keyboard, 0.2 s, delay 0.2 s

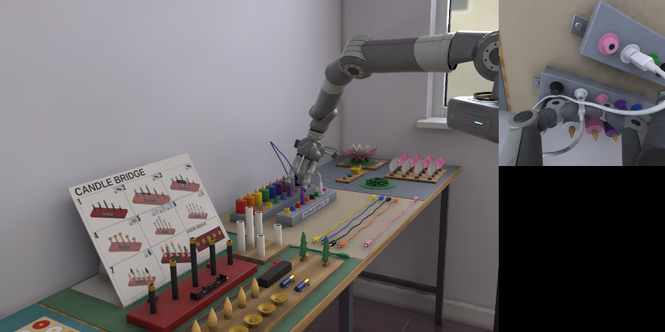R 175 512 1849, -30 95 3, -27 -5 -96, 5, tips 0 -16 157, 30 126 156, 0 13 159, -30 126 156. Base. Camera 570, -1 23 97, 100 4 0

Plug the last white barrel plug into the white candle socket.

> a1 f5 x5
